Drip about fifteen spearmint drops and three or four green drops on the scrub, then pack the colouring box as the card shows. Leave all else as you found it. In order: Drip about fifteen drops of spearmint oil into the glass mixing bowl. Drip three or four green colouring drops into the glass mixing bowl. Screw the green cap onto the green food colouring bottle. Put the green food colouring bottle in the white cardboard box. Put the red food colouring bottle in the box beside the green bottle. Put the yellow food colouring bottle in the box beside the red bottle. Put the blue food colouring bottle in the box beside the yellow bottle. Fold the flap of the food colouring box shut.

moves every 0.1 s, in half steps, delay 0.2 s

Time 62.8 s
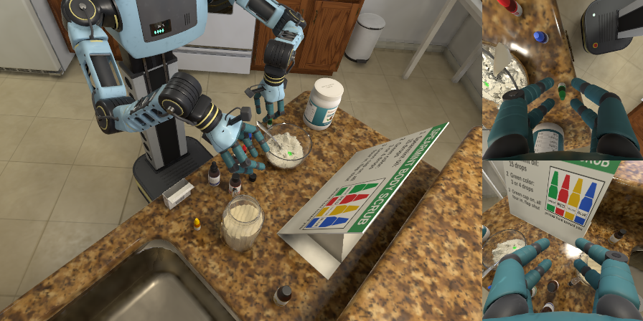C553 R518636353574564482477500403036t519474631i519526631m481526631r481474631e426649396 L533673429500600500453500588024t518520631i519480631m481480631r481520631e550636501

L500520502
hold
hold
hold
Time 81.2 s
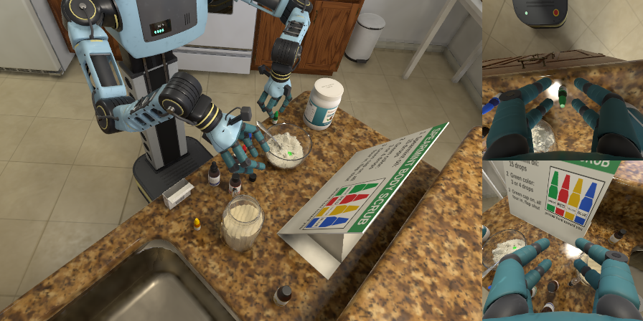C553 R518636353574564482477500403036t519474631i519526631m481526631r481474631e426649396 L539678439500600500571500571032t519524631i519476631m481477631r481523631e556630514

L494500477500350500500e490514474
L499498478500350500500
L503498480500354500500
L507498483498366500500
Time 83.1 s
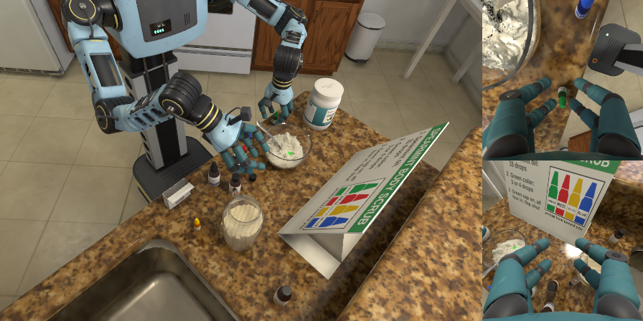C553 R518636353574564482477500403036t519474631i519526631m481526631r481474631e426649396 L540678432500600500415500553032t519524631i519476631m481485629r481515630e552637506

Lm500511495r500489495
Lm500511495r500489495
hold
hold
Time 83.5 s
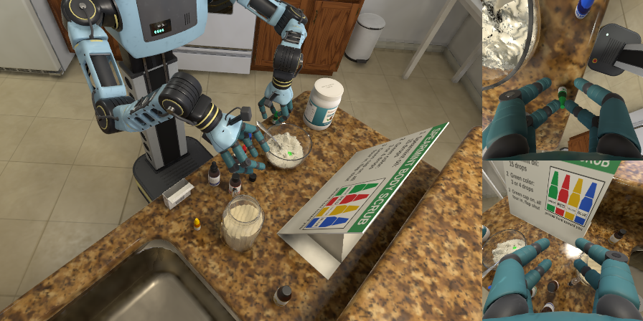C553 R518636353574564482477500403036t519474631i519526631m481526631r481474631e426649396 L540678432500600500415500553032t519524631i519476631m481490627r481510627e552637506

L497500504500518500500
L493502507500538500500
L490502511500570500500
L488504514500596500500
L489504519500614500500
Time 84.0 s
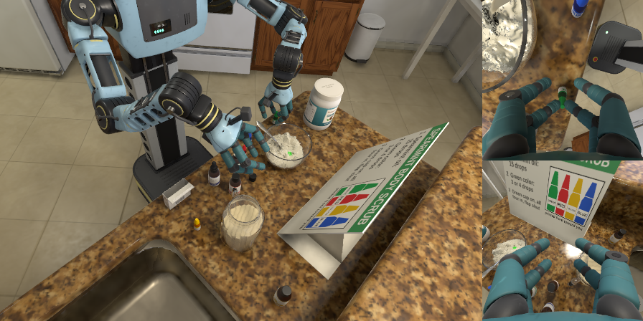C553 R518636353574564482477500403036t519474631i519526631m481526631r481474631e426649396 L539678432500600500422500563032t519524631i519476631m481490627r481510627e552636507

L491504521500622500500e512482516
L494502523500626500500
L497502522500628500500
L501502522500630500500
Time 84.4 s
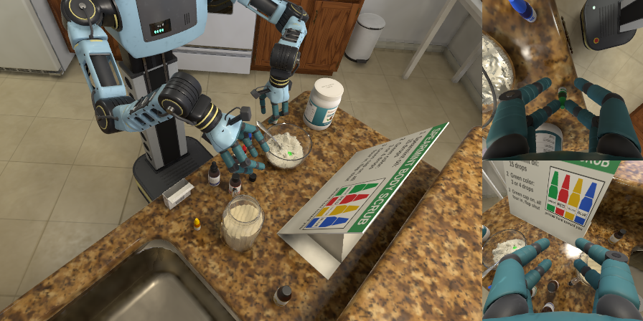C553 R517636353574564482477500403036t519474631i519526631m481526631r481474631e426649396 L538678435500600500464500593032t519524631i519476631m481490627r481510627e553635509

L503502521502630500500
L507502521502630500500
L511504520502630502500
L514504516502630502500
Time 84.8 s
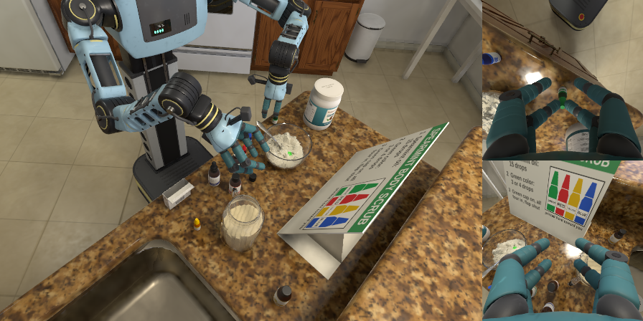C553 R518636354574564482477500403036t519474631i519526631m481526631r481474631e426649396 L538678438501600500541500591032t519524631i519476631m481490627r481510627e555632513

L516504513500630500500
L517502511500630500500
L519502507500630500500e505484507
L520504503502630500500e506480503
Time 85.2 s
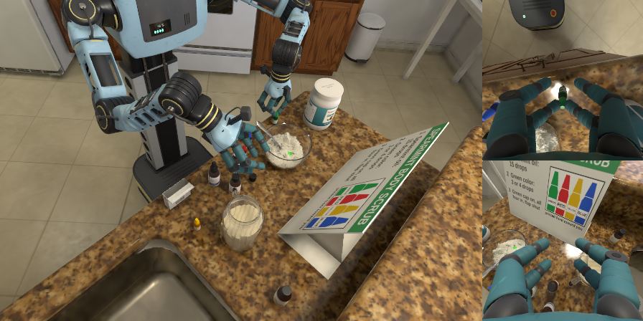C553 R518636354574564482477500403036t519474631i519526631m481526631r481474631e426649396 L540679440500600499591500542032t519524631i519476631m481490627r481510627e556630516

L518504499502628500500
L517504497500622500500
L515504494500610500500
L511504494500590498500r500491496
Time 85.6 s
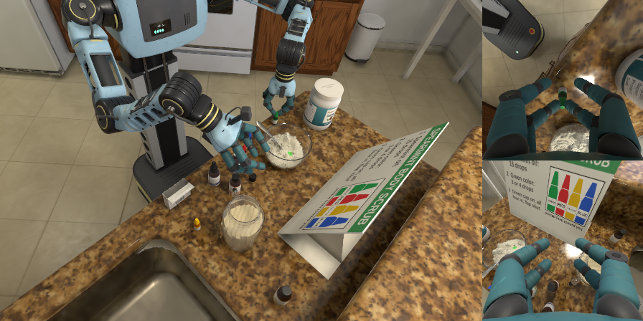C553 R518636354574564482477500403036t519474631i519526631m481526631r481474631e426649396 L543679441500600500598500481032t519524631i519476631m481490627r481510627e557627516

L509504495500568498500
L504502499500542498500
hold
hold
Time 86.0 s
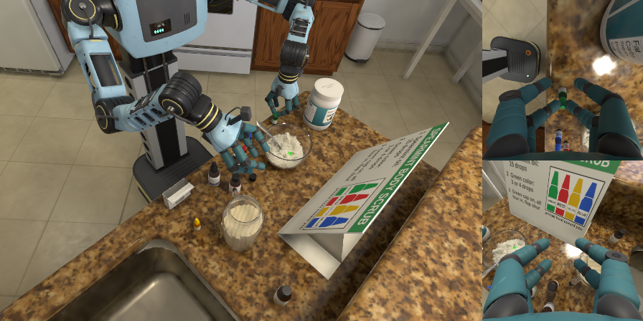C553 R518636354574564482477500403036t519474631i519526631m481526631r481474631e426649396 L546679440500600500573500431032t519524631i519476631m481490627r481510627e557626516

hold
hold
hold
L498478500
